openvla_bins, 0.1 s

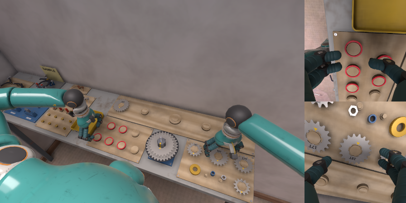R 274 197 713, 7 65 76, -100 5 5, 90, tips 0 -54 145, 12 53 147, -12 53 147. L -271 144 848, 11 67 74, 37 -72 59, 45, tips 0 31 129, 12 -31 130, -12 -30 130. Base. Camera 749, -10 -66 -74

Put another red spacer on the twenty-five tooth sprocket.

128 128 128 128 128 128 182 128 128 128 128 128 128 128 128 128 128 130 130 128 128 128 91 128 128 128 128 128 128 128 128 128 128 128 128
